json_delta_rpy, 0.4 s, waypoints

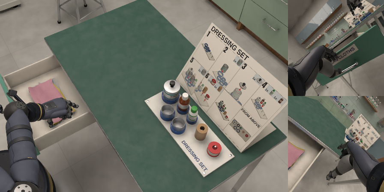R 438 -217 903, 18 0 -98, 98 1 18, 72, tips 15 -12 123, 15 106 124, 7 43 74, -10 41 66, -21 39 60. L 229 52 770, 64 -7 -76, -76 8 -65, 36, tips 15 -21 124, 21 -72 125, 4 -72 125, -12 -73 122, -27 -75 109. Base. Camera 305 -891 1895, 35 46 -82, 79 -61 0

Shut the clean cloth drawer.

{"right": {"position": {"x": 0.0, "y": 0.1, "z": -0.4}, "grip": 0.74, "thumb": {"thumb_x": 0.1, "thumb_y": 0.1, "thumb_z": 0.0}, "index": {"index_x": 0.1, "index_y": -0.9, "index_z": 0.0}, "middle": {"middle_x": 0.0, "middle_y": 0.1, "middle_z": 0.0}, "ring": {"ring_x": 0.0, "ring_y": 0.0, "ring_z": 0.1}, "little": {"little_x": 0.5, "little_y": 0.1, "little_z": -0.6}}, "left": {"position": {"x": 9.5, "y": -11.7, "z": -42.6}, "rotation": {"roll": 0.2, "pitch": 2.1, "yaw": 1.5}, "thumb": {"thumb_x": -0.3, "thumb_y": -0.5, "thumb_z": 0.0}, "index": {"index_x": 0.0, "index_y": 0.5, "index_z": 0.1}, "middle": {"middle_x": 0.0, "middle_y": 0.4, "middle_z": -0.4}, "ring": {"ring_x": 0.0, "ring_y": 0.4, "ring_z": 0.0}, "little": {"little_x": 0.1, "little_y": 0.1, "little_z": 0.0}}}
